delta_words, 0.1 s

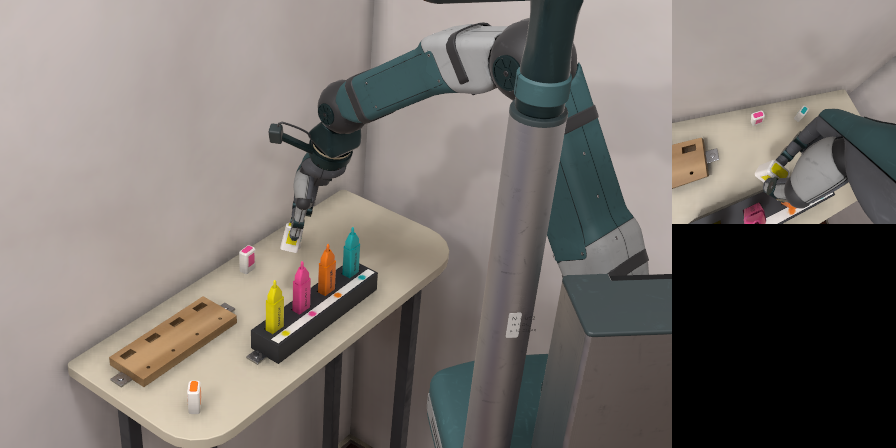R -31 940 1376, -24 88 -40, -3 41 91, 7, tips 15 30 124, 16 59 125, 7 44 69. Base. Camera 1083, 2 56 83, 100 -3 0

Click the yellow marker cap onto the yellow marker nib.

R left 11 up 13 near 39 tipaway 6 ccw 20 tipright 2 close 7t500503499i500497499m500500500 B500500500
